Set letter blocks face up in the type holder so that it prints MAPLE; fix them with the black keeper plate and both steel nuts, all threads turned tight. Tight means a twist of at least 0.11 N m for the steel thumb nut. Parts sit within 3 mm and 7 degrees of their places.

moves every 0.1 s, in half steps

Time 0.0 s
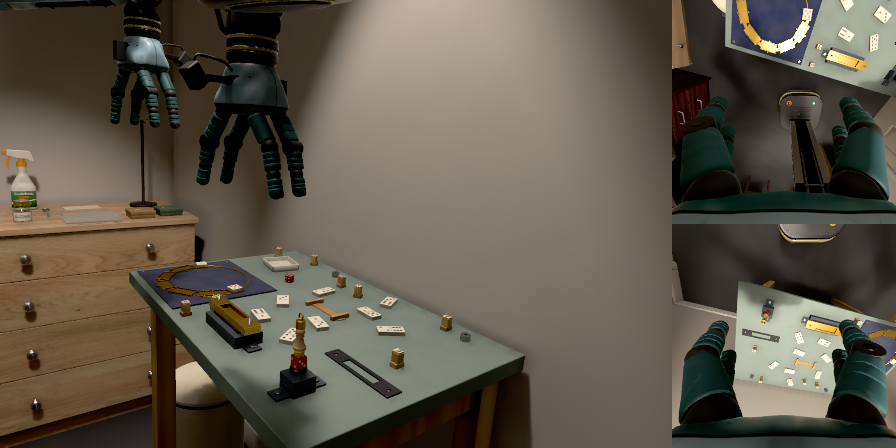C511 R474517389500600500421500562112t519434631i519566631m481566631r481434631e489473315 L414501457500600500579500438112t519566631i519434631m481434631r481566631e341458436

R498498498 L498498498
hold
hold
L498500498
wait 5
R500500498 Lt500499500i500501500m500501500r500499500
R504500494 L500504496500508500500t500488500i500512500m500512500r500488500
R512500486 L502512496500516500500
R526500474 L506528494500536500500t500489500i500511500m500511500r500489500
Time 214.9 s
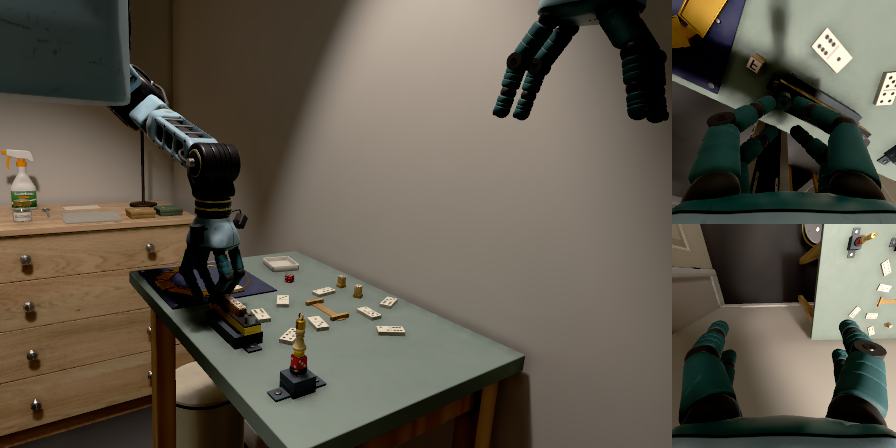C511 R557491364500600500441500581112t519434631i519566631m481566631r481434631e520452299 L450572438500600500592500460015t518515631i519484631m481486631r481515630e396492487

Lt500487494i500520490m500518491r500482492
L494498504500526500500i500520491m500517492
L488498508500574500500t500488495m500511495e506476512
L484498514500620500500i500518493m500508497r500492497
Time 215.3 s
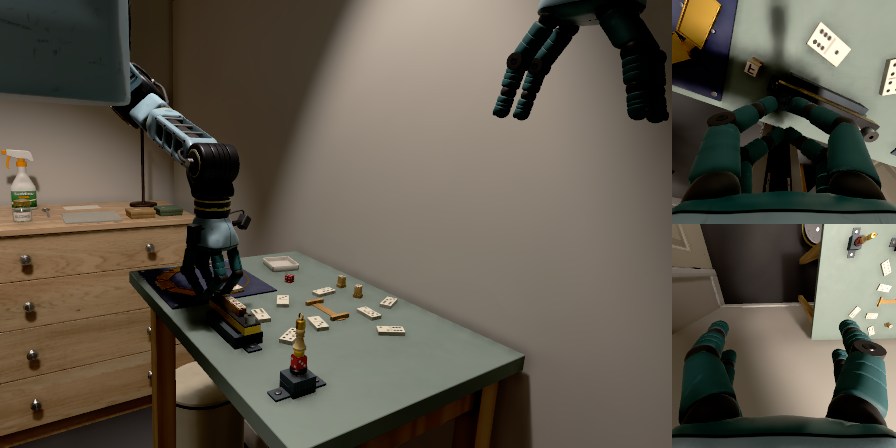C511 R557491364500600500441500581112t519434631i519566631m481566631r481434631e520452299 L450572439500600500586500450012t518514630i519486630m481495627r481506627e396491487

L482498518500650500500t500489496
L486498522500662500500t500490496i500517493m500507497r500493497
L490498526500666500500t500491497i500516494m500505498r500494498
L496498526500668500500t500492497i500514494m500504498r500496498
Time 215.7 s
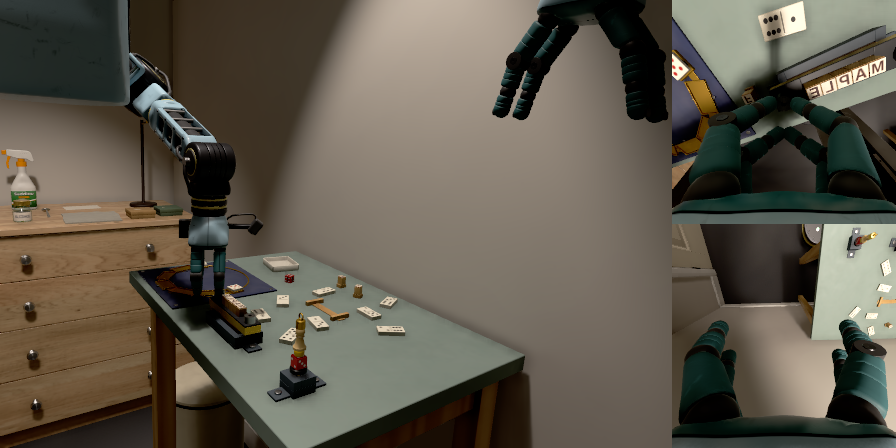C511 R557491364500600500441500581112t519434631i519566631m481566631r481434631e520452299 L447572442500600500511500401012t518514630i519485631m481494628r481507628e397485490

L502498526500668500500t500493498i500513495m500503499r500497499e522454514
L506500524500668500500t500494498i500511496m500501499r500499499
L512498522500668500500i500510496m500501500
L516498520500668500500t500495498i500509497m500499500r500501500
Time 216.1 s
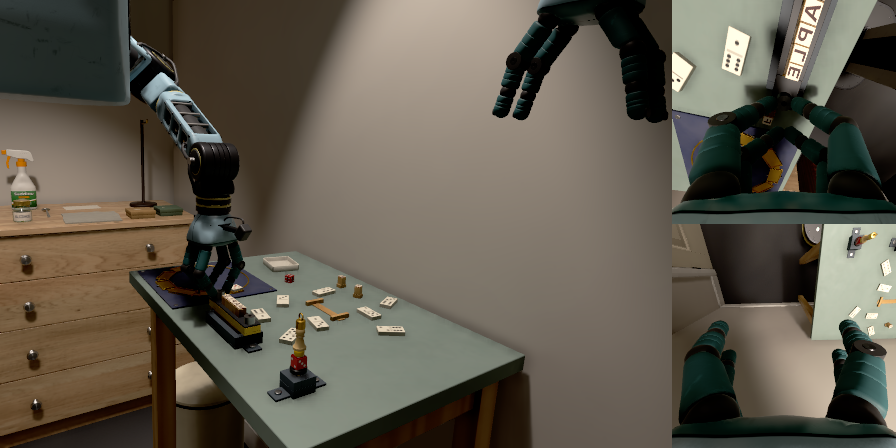C511 R557491365500600500441500581112t519434631i519566631m481566631r481434631e520452299 L449572446500600500429500429013t518514631i519485631m481493628r481507628e401479492

L522498514500668500500i500508497
L524498508500668500500
L524498504502668500500t500494498i500509497m500501500r500499500e556464493
L520498500502642500500t500492498i500511496m500503499r500497499e552468491
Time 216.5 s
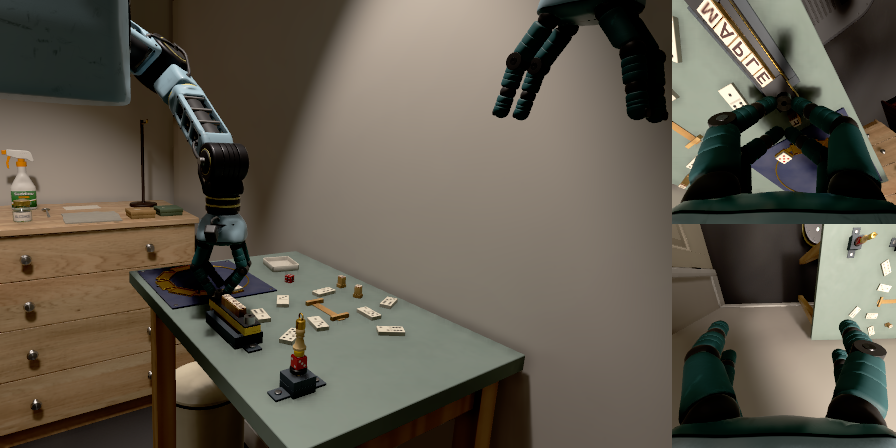C511 R557491365500600500441500581112t519434631i519566631m481566631r481434631e520452299 L453572447500600500401500511013t518515631i519485631m481493628r481508628e407473492

L514498498500594500500t500492497i500512495m500504498r500496498
Lr500497499
L500500500500518500500t500494498i500510496m500501499r500499500
Lt500495498i500509497m500499500r500500501
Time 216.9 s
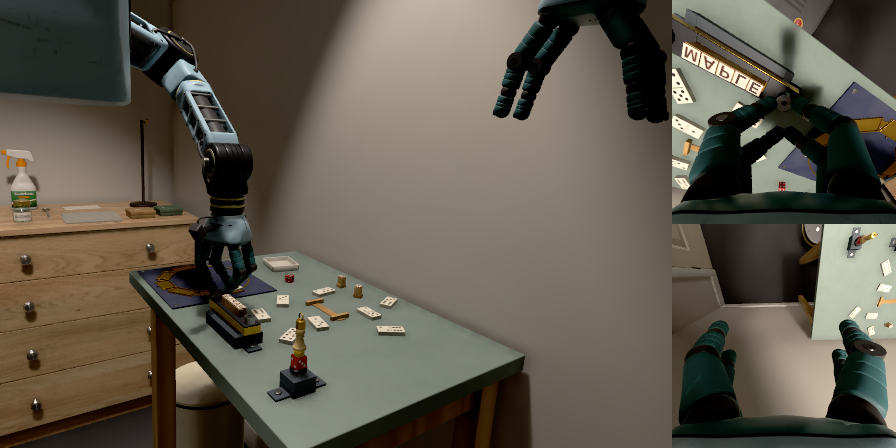C511 R557491364500600500441500581112t519434631i519566631m481566631r481434631e520452299 L454572447500600500408500540013t518514631i519485631m481493628r481507628e412470491

Li500508497
L498498500
Lt500497499i500504498
Lt500500501i500501500
Lt500502500i500498500m500498500r500502500
L498498500t500504500i500496500m500496500r500505500
L498498500
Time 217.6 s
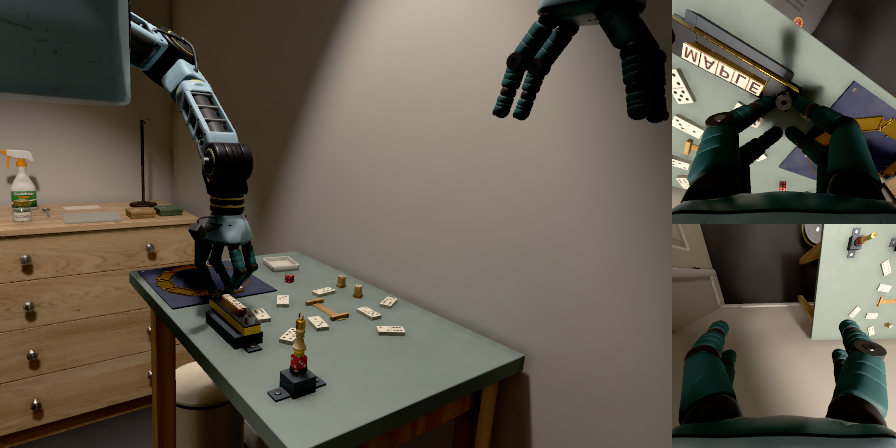C511 R557491364500600500441500581112t519434631i519566631m481566631r481434631e520452299 L454572447500600500408500540019t518517631i519482631m481490628r481510629e412470491

Lm500496501r500505500
Lm500494502r500505501
Lm500494502r500506502
L494492500500474500500m500494502r500505502
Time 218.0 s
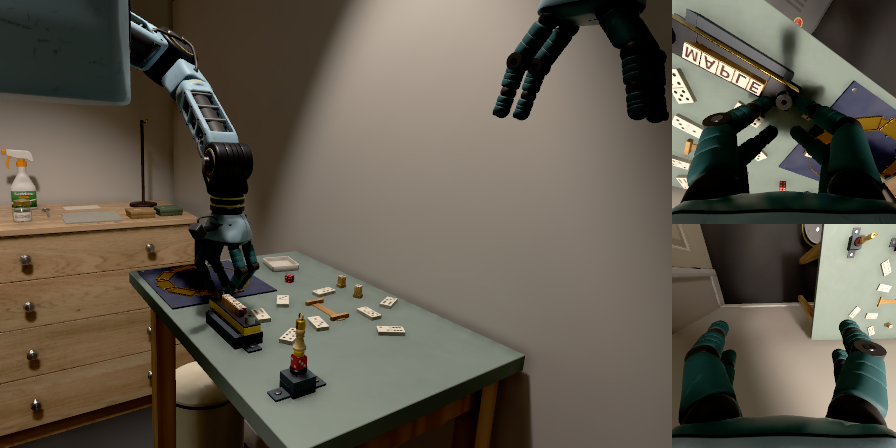C511 R557491364500600500441500581112t519434631i519566631m481566631r481434631e520452299 L454571447500600500408500540022t518519631i519481631m481484630r481516630e412470491

L486482502500428500500
L478478502500384500500t500501500m500497501r500503501
L474482500500356500500
L474490494500344498500
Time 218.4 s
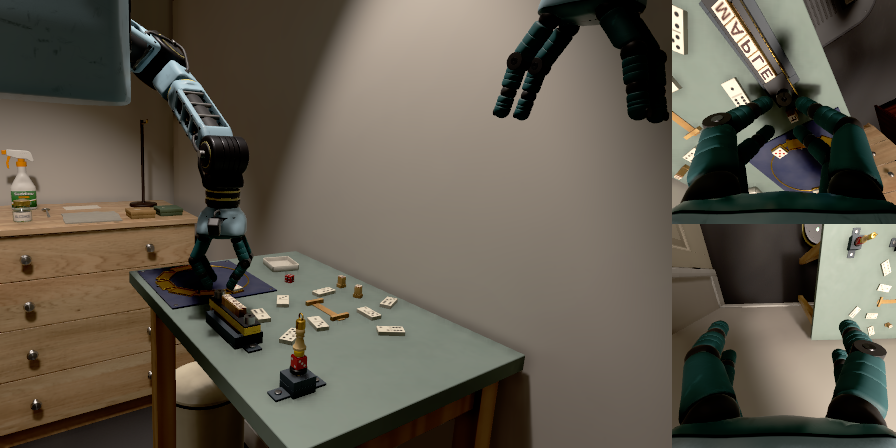C511 R557491364500600500441500581112t519434631i519566631m481566631r481434631e520452299 L452569447500600500400500494023t518520631i519481631m481481631r481519631e406472492

L474496490500338498500
L478500484500338498500e466532498
L480500482500338500500
L486500478500338500500
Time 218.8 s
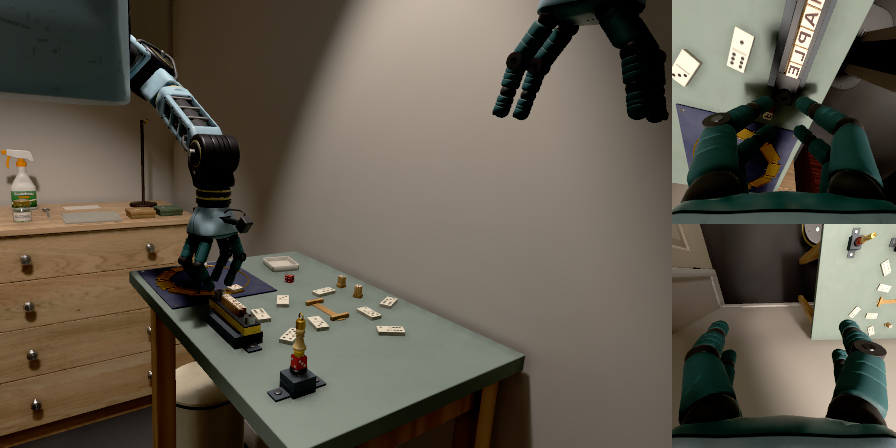C511 R557491364500600500441500581112t519434631i519566631m481566631r481434631e520452299 L448568446500600500440500420023t518520631i519481631m481481631r481519631e400477493

L490500476500338500500
L496500474500336500500
L502500474500336498500
L506500476500338500500e496538486
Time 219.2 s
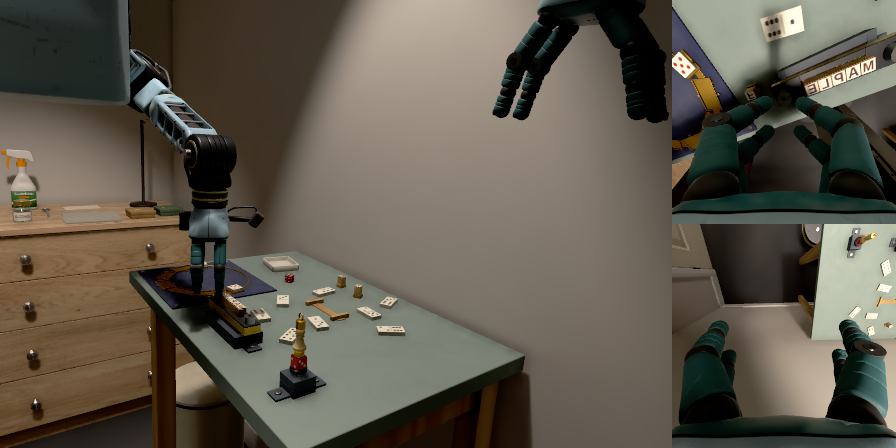C511 R557491364500600500441500581112t519434631i519566631m481566631r481434631e520452299 L448568441500600500533500406023t518520631i519481631m481481631r481519631e397483491

L512500478500338500500e500536486
L512506482500358500500
L510518488502392500500
L506522494502432500500
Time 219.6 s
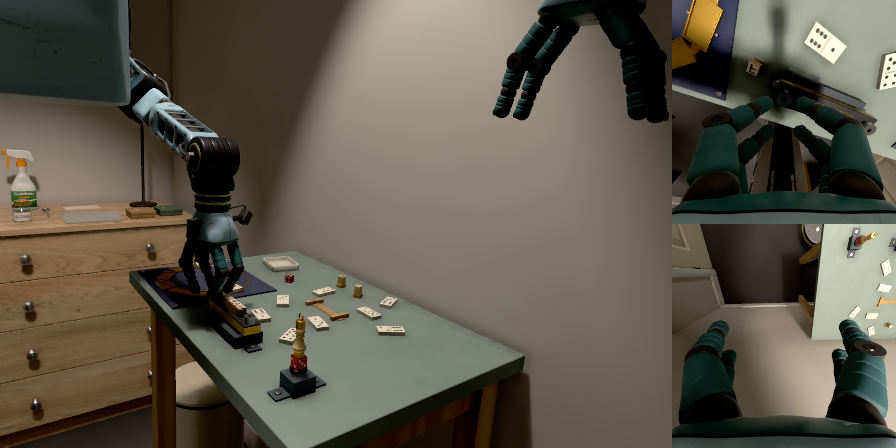C511 R557491364500600500441500581112t519434631i519566631m481566631r481434631e520452299 L450570439499600500587501451023t518520631i519481631m481481631r481519631e397489489

L502518498
L500510500500484498500
hold
hold
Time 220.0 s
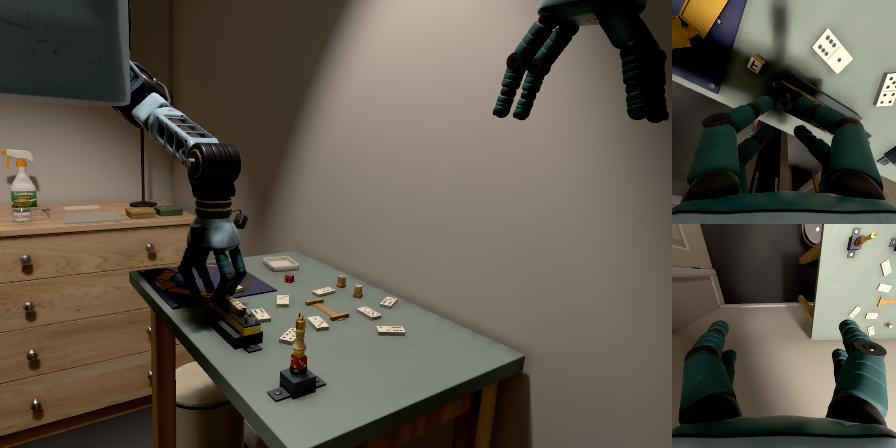C511 R557491364500600500441500581112t519434631i519566631m481566631r481434631e520452299 L450572439500600500592500460023t518520631i519481631m481481631r481519631e397491488

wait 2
Lt500495500i500505500m500505500r500495500
hold
Lt500495500
Lt500496499i500506498m500506498r500494498
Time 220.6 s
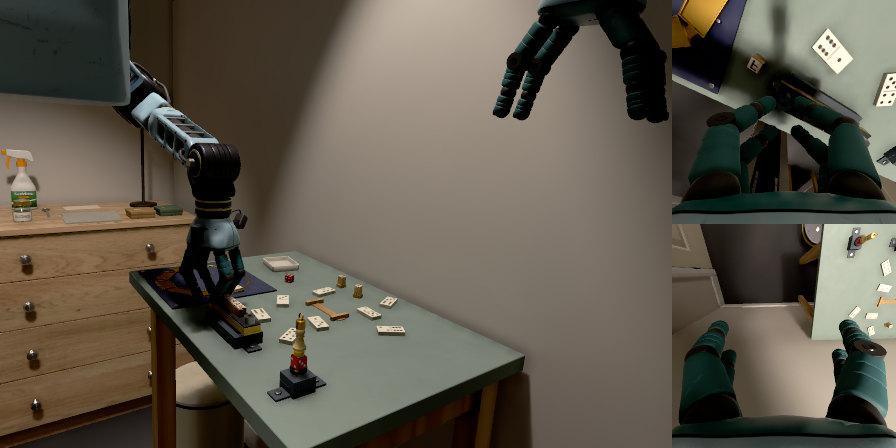C511 R557491364500600500441500581112t519434631i519566631m481566631r481434631e520452299 L450572439500600500592500460015t518516631i519484631m481485631r481515631e397491488

Lt500491496i500514494m500513494r500486494
Lt500487494i500520491m500518491r500481491
L494498502500528500500t500489495i500517493m500513494r500487494
L488498506500576500500m500508497
